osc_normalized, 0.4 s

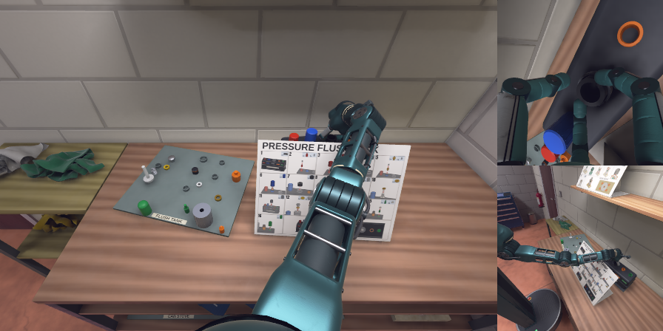R 766 -302 172, 50 1 -86, -86 0 -50, 37, tips 0 -23 150, 25 15 152, -24 14 152. Base. Camera 111 0 651, 71 0 -70, 0 -100 0

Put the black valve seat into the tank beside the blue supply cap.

[0.000, 0.000, 0.000, -0.001, -0.004, -0.014, 0.35, 0.000, -0.078, 0.013, 0.070, 0.041, 0.016, -0.074, 0.046, 0.016, 0.000, 0.000, 0.000]
